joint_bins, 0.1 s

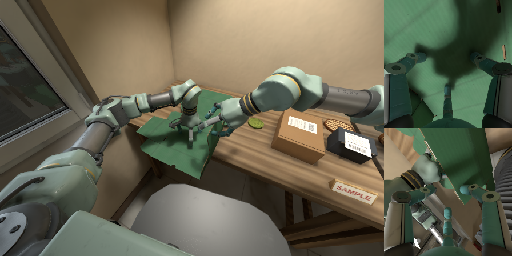R joints 100 29 -88 116 -101 59 53, 442 63 179, 11 66 -74, -92 -22 -33, 58, tips 0 -38 146, 32 18 147, -32 18 147. L joints 78 32 -76 96 -141 121 101, 517 155 17, 0 -1 -100, 17 99 -1, 96, tips 0 56 147, 48 -28 146, -48 -29 146. Torso joints 257. Base. Camera 103 23 496, 68 20 -70, 29 -96 0

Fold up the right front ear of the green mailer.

134 127 131 127 136 135 126 103 128 128 128 128 128 128 128 128 128 128 128 128 128 128 128 128 164 128 128 128 128 128 128 128 128 128 128 128 128 128
